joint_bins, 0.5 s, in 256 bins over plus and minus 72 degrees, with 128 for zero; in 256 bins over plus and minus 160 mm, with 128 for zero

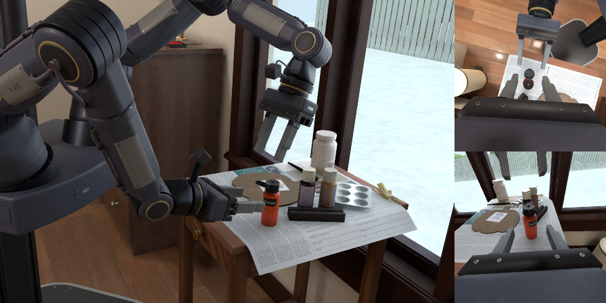R joints 11 60 8 116 128 53 -16, 514 -9 74, 62 75 -24, 77 -64 0, 65. L joints -8 53 10 63 -4 77 74, 545 29 172, -24 -34 -91, -82 57 0, 48. Torso joints 438. Camera 701 -828 484, -26 90 -34, 95 29 5

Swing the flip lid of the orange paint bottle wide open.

134 113 127 141 121 129 133 150 126 125 128 116 129 143 129 111 128
